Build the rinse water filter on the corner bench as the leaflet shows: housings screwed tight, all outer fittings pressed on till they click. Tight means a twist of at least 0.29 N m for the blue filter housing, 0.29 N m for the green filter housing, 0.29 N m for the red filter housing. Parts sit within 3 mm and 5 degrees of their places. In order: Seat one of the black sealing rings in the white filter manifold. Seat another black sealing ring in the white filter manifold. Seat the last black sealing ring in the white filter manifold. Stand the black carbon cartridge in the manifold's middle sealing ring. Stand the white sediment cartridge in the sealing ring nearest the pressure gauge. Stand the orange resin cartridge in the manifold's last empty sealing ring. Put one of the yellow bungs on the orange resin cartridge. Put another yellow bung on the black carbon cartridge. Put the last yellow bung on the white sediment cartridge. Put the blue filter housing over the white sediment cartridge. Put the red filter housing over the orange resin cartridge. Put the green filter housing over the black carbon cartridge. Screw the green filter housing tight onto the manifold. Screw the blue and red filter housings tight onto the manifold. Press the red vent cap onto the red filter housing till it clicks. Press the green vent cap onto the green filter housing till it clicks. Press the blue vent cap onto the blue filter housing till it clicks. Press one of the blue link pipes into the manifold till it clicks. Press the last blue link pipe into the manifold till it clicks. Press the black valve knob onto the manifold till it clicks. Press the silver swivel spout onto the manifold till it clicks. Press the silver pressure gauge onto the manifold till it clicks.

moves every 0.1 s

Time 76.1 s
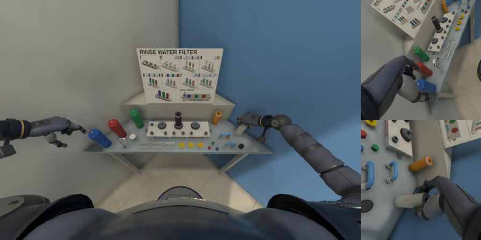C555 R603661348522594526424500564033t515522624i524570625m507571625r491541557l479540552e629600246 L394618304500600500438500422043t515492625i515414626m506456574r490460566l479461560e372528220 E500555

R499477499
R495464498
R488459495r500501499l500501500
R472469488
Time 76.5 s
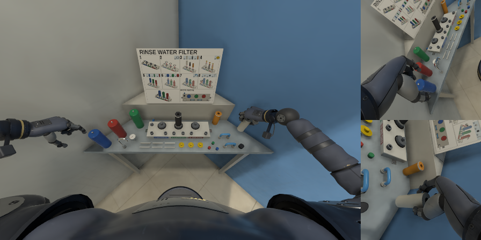C555 R601647347522594526424500564033t515522624i524570625m507571625r490542557l478541551e633594245 L394618304500600500438500422043t515492625i515414626m506456574r490460566l479461560e372528220 E500555

R456485482
R449495479
R448498479e486522498
R448500479500500501500
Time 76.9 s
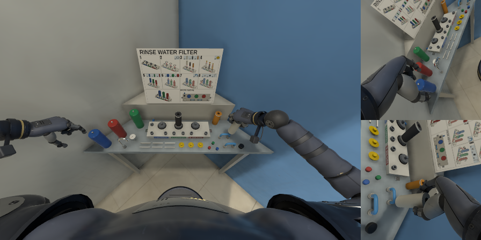C555 R580643338523594526424500564033t515522624i524570625m507570625r490542556l478542551e630599244 L394618304500600500438500422043t515492625i515414626m506456574r490460566l479461560e372528220 E500555

R448500479
R447500482
R446499486
R444499490
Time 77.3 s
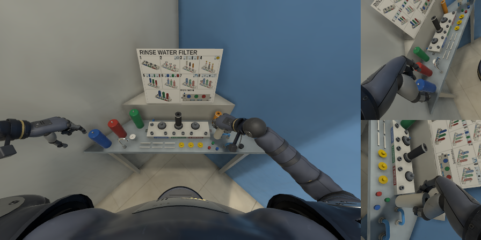C555 R556643330522594526424500565033t515522624i524570625m507570625r490542556l478542551e619612247 L394618304500600500438500422043t515492625i515414626m506456574r490460566l479461560e372528220 E500555

R444499495
R444500500
R444500505
R445500510
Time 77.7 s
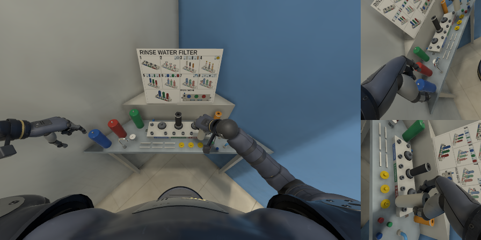C555 R535643330522594526424500565033t515522624i524570625m507570625r490542556l478542551e599624257 L394618304500600500438500422043t515492625i515414626m506456574r490460566l479461560e372528220 E500555

R446499515
R448499519500500501500
R449500523
R450500525e462492534
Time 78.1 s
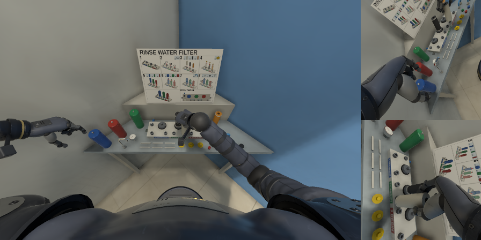C555 R508643338522594526424500565033t515522624i524570625m507570625r490542556l478542551e578627270 L394618304500600500438500422043t515492625i515414626m506456574r490460566l479461560e372528220 E500555

R451499527e464487535
R453500529
R453500528
R454500526500499501500e463481525
